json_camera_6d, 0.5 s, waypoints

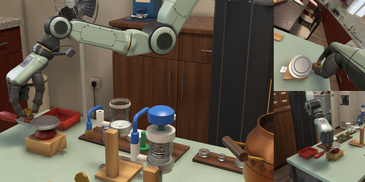R -324 55 1208, 0 95 32, -80 20 -57, 11, tips 18 36 149, 21 79 149, 8 54 85, -14 50 75. Camera 563, 0 -95 -33
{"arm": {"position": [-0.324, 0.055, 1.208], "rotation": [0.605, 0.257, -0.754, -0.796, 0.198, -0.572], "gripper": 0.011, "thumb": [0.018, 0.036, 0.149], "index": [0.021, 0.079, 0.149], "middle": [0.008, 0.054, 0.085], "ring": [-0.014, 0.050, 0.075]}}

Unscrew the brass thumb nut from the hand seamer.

{"arm": {"position": [-0.324, 0.055, 1.208], "rotation": [0.605, 0.256, -0.754, -0.796, 0.197, -0.572], "gripper": 0.000, "thumb": [0.015, 0.057, 0.144], "index": [0.026, 0.059, 0.144], "middle": [0.008, 0.053, 0.084], "ring": [-0.014, 0.050, 0.075]}}
